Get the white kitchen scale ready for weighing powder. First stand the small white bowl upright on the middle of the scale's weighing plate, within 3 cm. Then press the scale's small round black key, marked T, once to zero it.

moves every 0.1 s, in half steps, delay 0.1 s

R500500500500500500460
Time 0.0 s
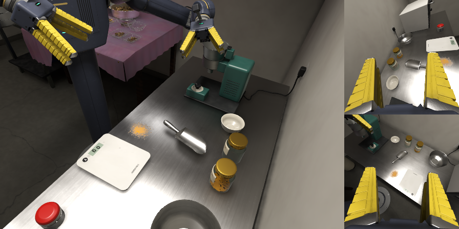C543 R443565385576565499498501400110e346572333 L533586426492530405405528517110e537605560

R515512498502504501460
R540530496506508501460
R564550495511512505460
R579562494514516504460
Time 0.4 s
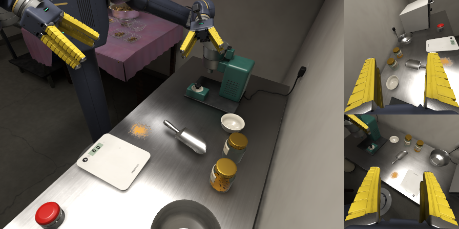C543 R451571384575566498493506400084e353575333 L533586426492530405405528516110e537605560

R587568492514520504460
R589568493514520504464
R589568493513520506500
R589568493514520504500
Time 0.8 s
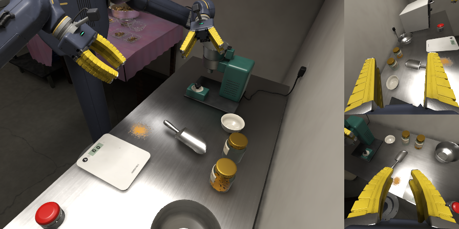C543 R469585383572570496479516404035e369585336 L533586426492530405405528516110e537605560

R590570492514520504500
R589568493514520504500
R589568493514520504500e561524523
R589568493514520504500e557504518
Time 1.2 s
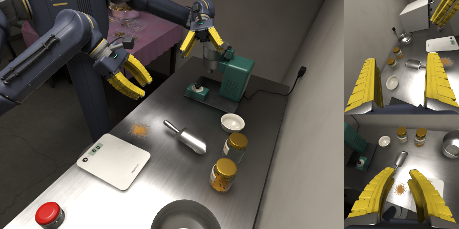C543 R488600381568573494465525410035e383593341 L533586426492530405405528516110e537605560

R589566496514520504500e558498519
R591564502514520504500e565492521
R593562505514520504500e570486524
R593558510514520504500e574484529
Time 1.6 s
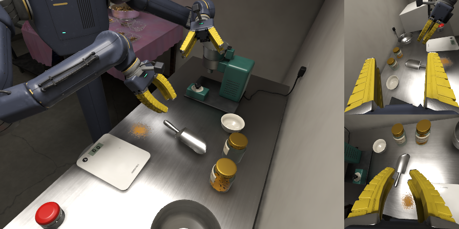C543 R508614381564577492451532419035e397591346 L533586426492530405405528516110e537605560

R596554516512520503500e579488536
R596552524514518504500e583488544
R595544532514518504500e587482549
R594538541514520504500e590484560
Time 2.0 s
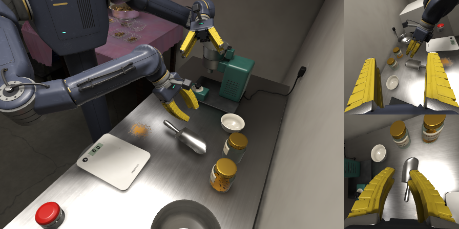C543 R528626386560580492439538430035e415588355 L533586426492530405405528516110e537605560

R595536549514520504500e590486567
R595536549514520504500e588490578
R591540544512520503500e581504582
R580546537512518503500e571506583
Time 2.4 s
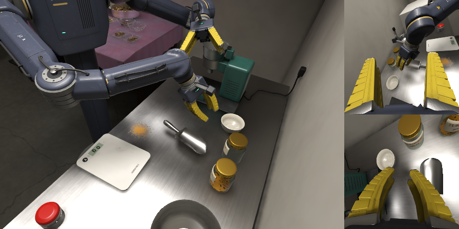C543 R547634396556583492429542443035e433586371 L533586426492530405405528516110e537605560

R564546525511514502500e554504568
R542538507509512501500e535508550
R522526499
R508512498
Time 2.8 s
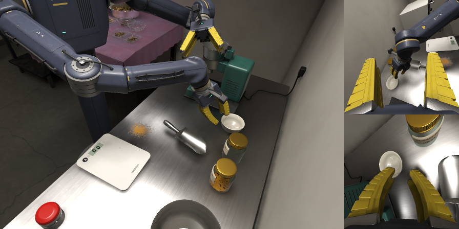C543 R557642399553584493424544453035e442588383 L533586426492530405405528516110e537605560

R503502499
hold
hold
R508512498
R518530497
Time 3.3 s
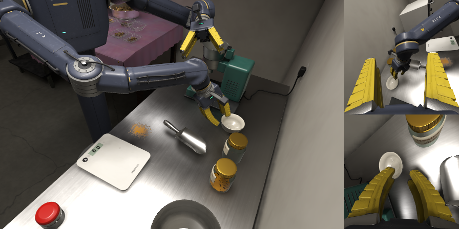C543 R558643399554584492424544452035e442589384 L533586426492530405405528516110e537605560

R528544496
R533548497
R530540497
R523532497
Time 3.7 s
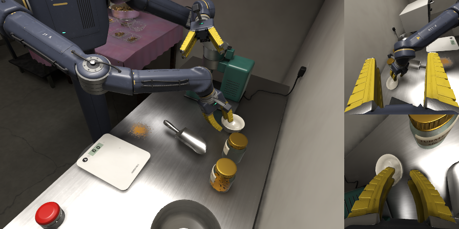C543 R564652398553584493424544452035e447592395 L533586426492530405405528516110e537605560

R513516498
R506508499
hold
hold
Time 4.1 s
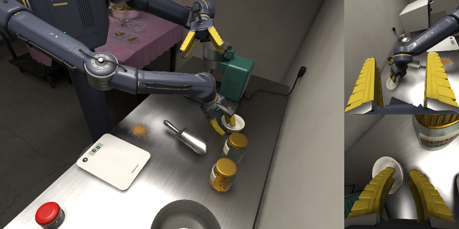C543 R566655397554584493424544452035e449593398 L533586426492530405405528517110e537605560

R500500500500500500465
R498500499
hold
hold
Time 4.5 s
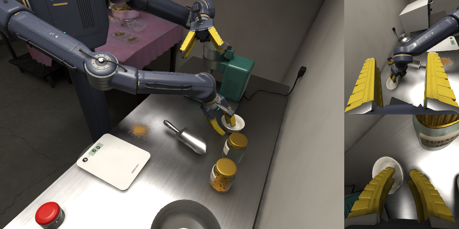C543 R566655397554584493424544452033e449593398 L533586426492530405405528516110e537605561

hold
hold
hold
hold
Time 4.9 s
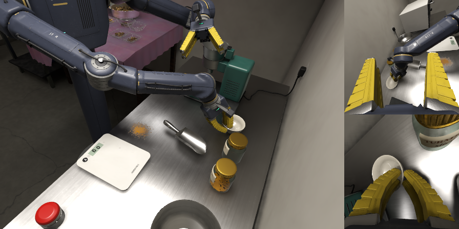C543 R566655397554584492424544452004e449593398 L533586426492530405405528516110e537605560

hold
R500480500
R498448499
R492426498
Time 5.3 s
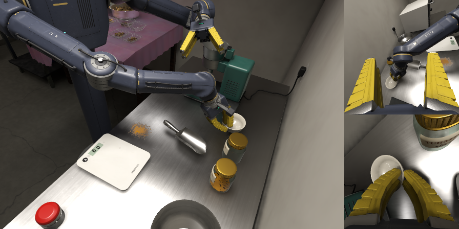C543 R566650397554584492424544452003e448591396 L533586426492530405405528517110e537605560

R483422494
R484442492
R491472495
hold
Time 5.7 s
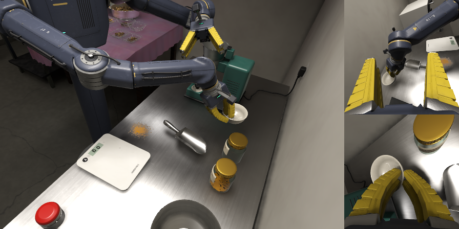C543 R563639396554584493424544452003e446585388 L533586426492530405405528517110e537605561

hold
R495500497
R471500489500506500500
R443500479500510500500
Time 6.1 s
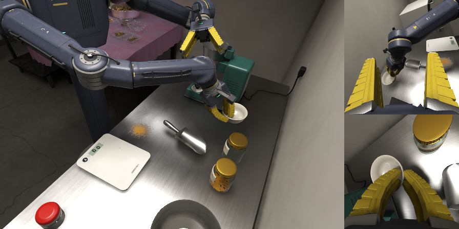C543 R561639396553584491423544454003e444585385 L533586426492530405405528517110e537605560

R418498469502512501500
R405500463501514503500
R397500461501514503500
R396498462500514504500e428484423
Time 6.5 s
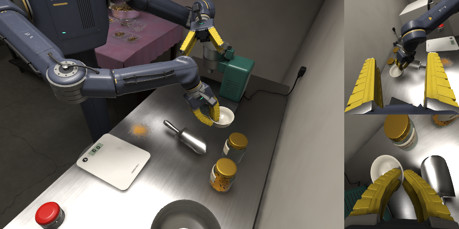C543 R542639388552584486419544461003e430586367 L533586426492530405405528517110e537605561

R395498461500516504500e430468427
R396498462501516506500e430470434
R396500460501516506500
R397498461501516503500
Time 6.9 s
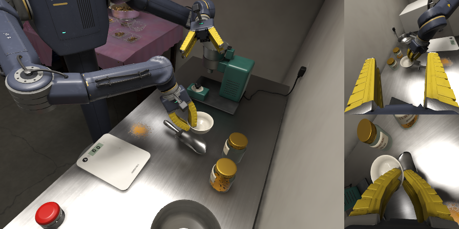C543 R523638381549585481415542469003e419582356 L533586426492530405405528517110e537605561

R396500462501516503500
R396500462500516504500
R396498460500516504500
R397498461500516504500
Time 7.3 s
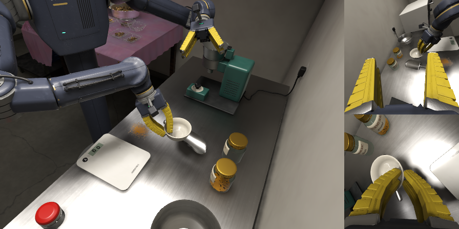C543 R498638372544586474411540481003e398580343 L533586426492530405405528517110e537605561

R397500461501516503500e420484465
R396500462501516503500
R396498462500516504500
R395498461500516504500
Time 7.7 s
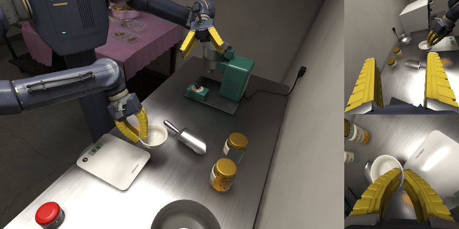C543 R476638364540586469408539491003e380577337 L533586426492530405405528517110e537605561

R397502461500514504500
R399508462499512502500
R414528468e414506492
R433546475e429516497
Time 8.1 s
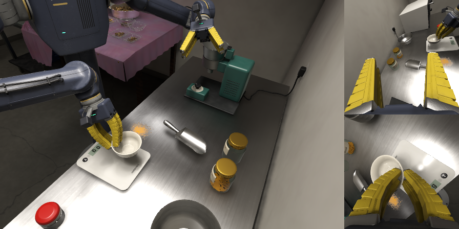C543 R456640356536587466408538498003e360577334 L533586426492530405405528517110e537605561

R462550486e462514500
R486544496e493502500
R498530499e510490499
R500516500e510490499
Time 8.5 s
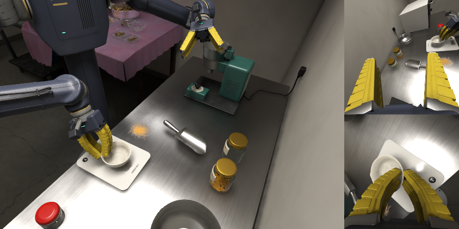C543 R451650355536587466407538498003e357578334 L533586426492530405405528516110e537605561

R500506500
hold
hold
hold
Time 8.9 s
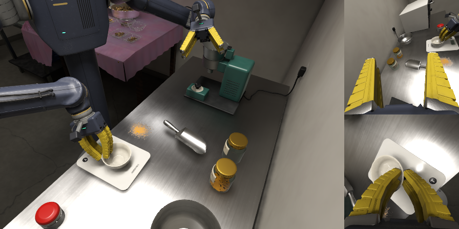C543 R451650355536587466407538498003e357578333 L533586426492530405405528517110e537605560

R500500500500500500522
hold
hold
hold
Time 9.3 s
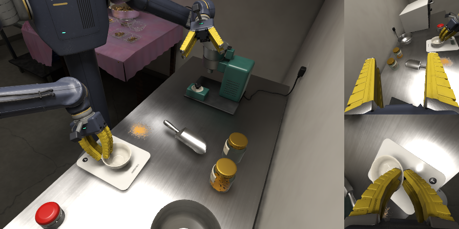C543 R451650355536587466407537498007e357578333 L533586426492530405405528516110e537605560

hold
hold
hold
hold
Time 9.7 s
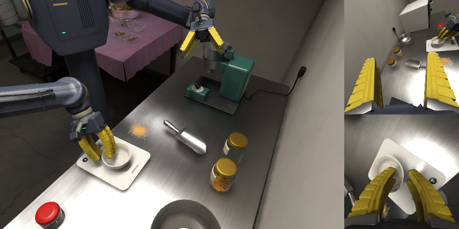C543 R451650355536587466407538498029e357578333 L533586426492530405405528516110e537605560

R495490504
R488472512
R483458516
R482454517
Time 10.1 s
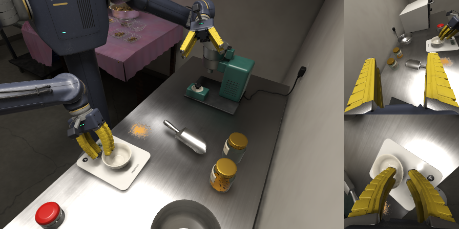C543 R449645357536587466407538498029e356575333 L533586426492530405405528517110e537605560

R486466515
R493482507
hold
hold
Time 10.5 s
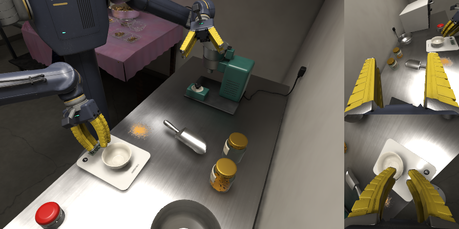C543 R447641358536587466407538498029e355572333 L533586426492530405405528516110e537605561

R477502484504504505471e478488498
R456504468509508508500
R444516461513510510500
R446532465513510510500
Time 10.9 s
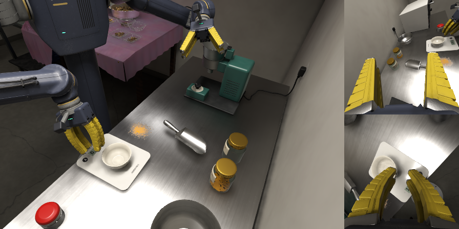C543 R439642353530590469406533504022e347571333 L533586426492530405405528517110e537605560

R465544476509508508500
R483548490506506506500
R495540497
R498528499e504510500
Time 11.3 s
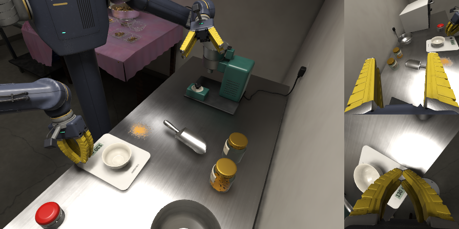C543 R434651350525593472405528510000e343575334 L533586426492530405405528516110e537605561

R500514500
hold
hold
hold
R500506500
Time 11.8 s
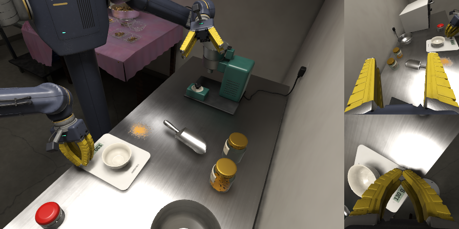C543 R434653350525593472405529510000e343576334 L533586426492530405405528517110e537605560

R500512500
R500516500
R500514500
hold
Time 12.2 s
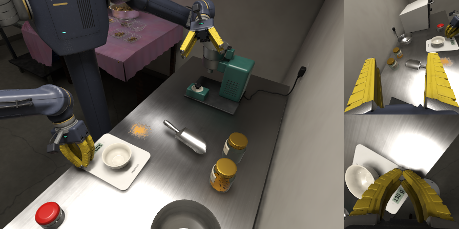C543 R435656350525593472405529510000e343577334 L533586426492530405405528516110e537605560

R500504500
hold
hold
R495478504500500500540
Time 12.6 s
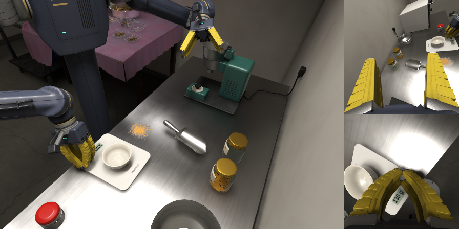C543 R435656350525593472405529510000e343578334 L533586426492530405405528517110e537605560

R492450509500500500540
R486426515500500500540
R481416523500500500540e486446496
R471414532500500500540e483444497
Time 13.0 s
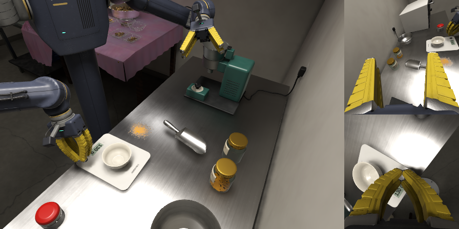C543 R432645352525593472405529510001e340570333 L533586426492530405405528517110e537605561

R464418539500500500540e481448500
R462428543502500501540
R466436540502500501540
R473448533501500503540
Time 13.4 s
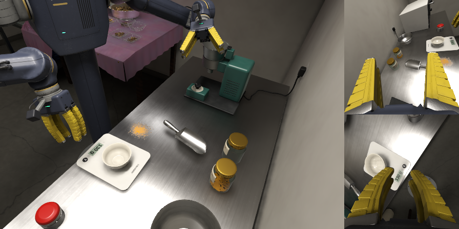C543 R425628361526593472405529510053e336560333 L533586426492530405405528517110e537605561

R478464524501500503540
R487480513500500500536
hold
hold
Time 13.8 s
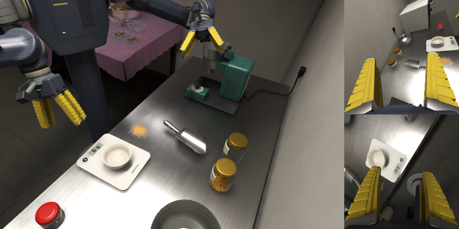C543 R421621365526593472405529510107e335557334 L533586426492530405405528517110e537605560

hold
hold
hold
hold
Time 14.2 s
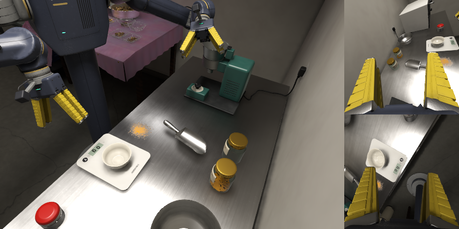C543 R421621365525593472405529510110e335557334 L533586426492530405405528517110e537605560

hold
hold
hold
hold
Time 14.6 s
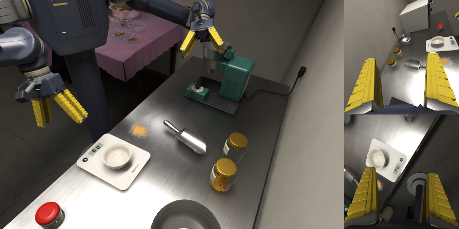C543 R421621365525593472405529510110e335557334 L533586426492530405405528516110e537605560

hold
hold
hold
hold
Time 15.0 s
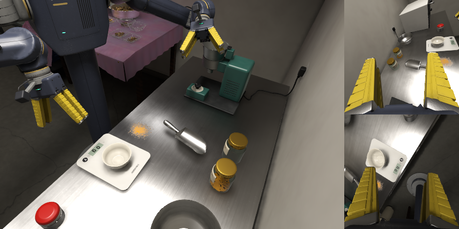C543 R421621365525593472405529510110e335557334 L533586426492530405405528516110e537605560

done
